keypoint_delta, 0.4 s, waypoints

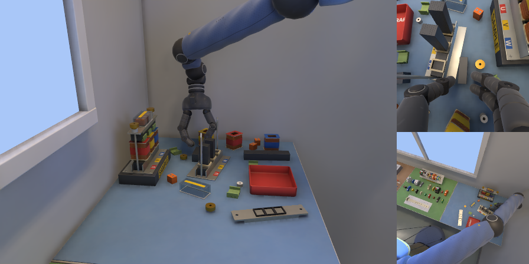R -8 417 1072, 1 92 -40, -97 11 21, 32, tips 0 -28 177, 15 26 178, -15 26 178. Base. Camera 1322, 0 34 94, 100 1 0

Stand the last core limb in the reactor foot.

R500526486505500498496501500t500500500i500500500m500500500 B500500500
